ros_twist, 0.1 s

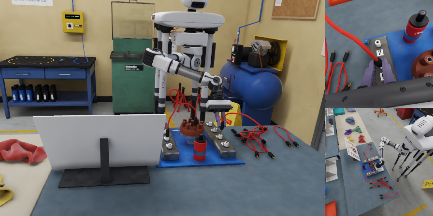R 773 38 125, 67 1 -74, 2 -100 1, 15. Base. Camera 1870 -416 605, -93 14 -33, 14 99 4

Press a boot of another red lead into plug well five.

twist: {linear: {x: 0.000, y: 0.000, z: 0.000}, angular: {x: 0.00, y: 0.00, z: 0.00}}
gripper: {position: 0.000}
cmd_vel: {linear: {x: 0.000, y: 0.000}, angular: {z: 0.00}}
